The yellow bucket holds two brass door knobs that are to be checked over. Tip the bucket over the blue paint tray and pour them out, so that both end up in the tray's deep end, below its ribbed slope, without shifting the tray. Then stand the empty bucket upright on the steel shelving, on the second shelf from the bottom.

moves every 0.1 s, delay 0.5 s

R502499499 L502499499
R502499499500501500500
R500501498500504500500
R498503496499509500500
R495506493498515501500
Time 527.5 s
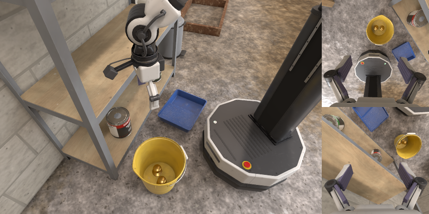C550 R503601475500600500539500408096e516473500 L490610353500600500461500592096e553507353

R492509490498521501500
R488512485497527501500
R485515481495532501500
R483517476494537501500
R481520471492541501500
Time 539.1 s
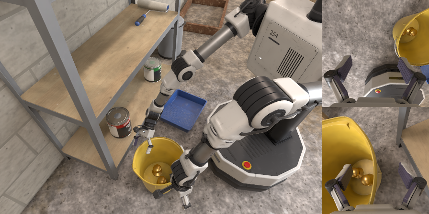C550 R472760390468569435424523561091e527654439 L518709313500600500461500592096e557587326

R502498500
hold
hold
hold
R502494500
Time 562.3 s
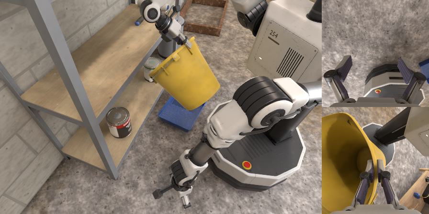C550 R528621441570571511563447444007e540526460 L518709313500600500461500592096e557587326

R488471500507490509500
R491481501504494506500
R495491501503497503500
hold
hold
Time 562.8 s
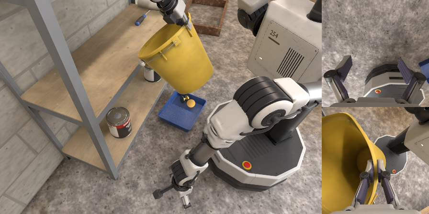C550 R524596435553575540581470450007e560518440 L518709313500600500461500592096e557587326

hold
hold
hold
R501499501501500500500
hold
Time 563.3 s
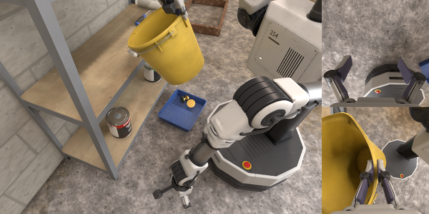C550 R519588435541576550588480457007e565517436 L518709313500600500461500592096e557587326

hold
R500499500501500501500
hold
hold
R498495501500499502500
R493492503500499504500
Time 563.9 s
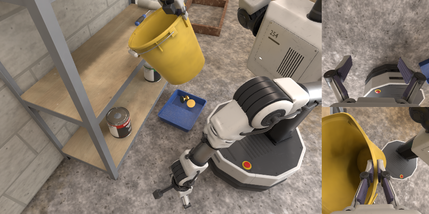C550 R520588435542576550588480457007e565517436 L518709313500600500461500592096e557587326

R484486505500497507500
R476482508500496510500
R467480509500494513500
R460483511500493516500
R454490511500491517500
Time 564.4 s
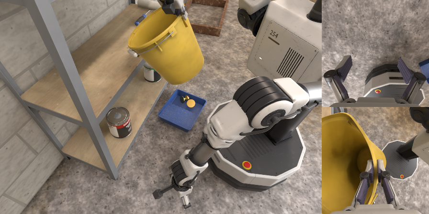C550 R519588435541576550588481457007e564517436 L518709313500600500461500592096e557587326

R452498511499491517500
R454507511499492516500
R455513512499493516500
R458519512500493514500
R460522512500494513500
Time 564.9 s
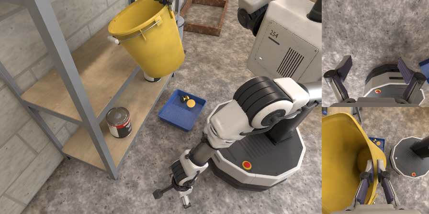C550 R504581439522582552593497465007e563516441 L518709313500600500461500592096e557587326

R463525512500495511500
R466525513500496510500
R471524512500496508500
R476521510500497507500
R481517508499497506500
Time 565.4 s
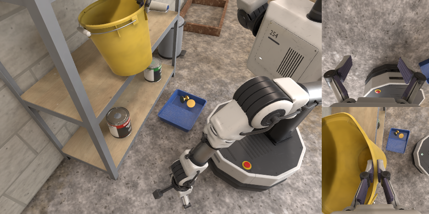C550 R482587445496585552595519476007e556518446 L518709313500600500461500592096e557587326

R485515506500498505500
R490513505500499504500
R493512503
R497508501500499503500
R499506501
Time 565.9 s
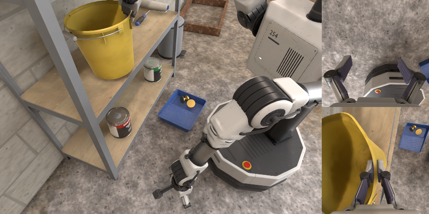C550 R467599451483584551594530482007e546523450 L518709313500600500461500592096e557587326

hold
R501501500
hold
hold
R501502500499500499540
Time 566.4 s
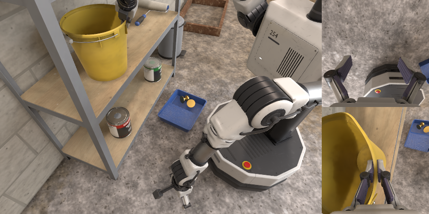C550 R463605453478583551593534484007e542526452 L518709313500600500461500592096e557587326

R501502500499500499540
R501501501499500499540
R501499501500500500540
R502498500500500500540
R501499500500500500533
R501499500
hold
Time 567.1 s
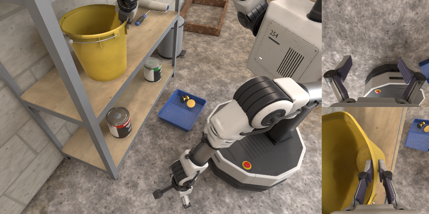C550 R462606453479584550593534483023e541527452 L518709313500600500461500592096e557587326

R503498499
R505496498
R510492496
R516487495
R522482492
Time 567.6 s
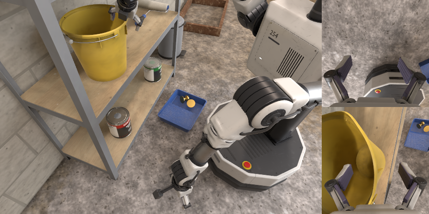C550 R462606453479584550593533483096e541527453 L518709313500600500461500592096e557587326

R527479490
R530477488
R531476488
R527479490
R520485493
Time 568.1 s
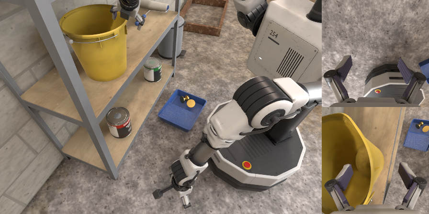C550 R465603452479584550593533483096e544524452 L518709313500600500461500592096e557587326

R511491496
hold
R502498500
hold
hold
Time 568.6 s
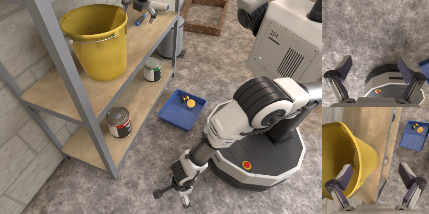C550 R478593447478584550593534484096e558517448 L518709313500600500461500592096e557587326

hold
hold
hold
R501499500
hold
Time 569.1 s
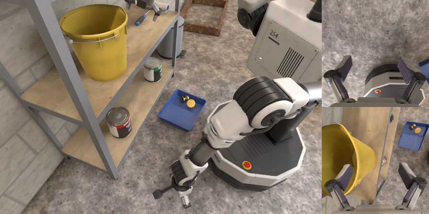C550 R481591446479584550593533483096e561516447 L518709313500600500461500592096e557587326

hold
hold
hold
hold
R501499500
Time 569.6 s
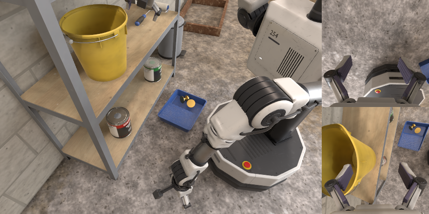C550 R481591446479584550593533483096e561516447 L518709313500600500461500592096e557587326

hold
hold
hold
hold
R501499500
done
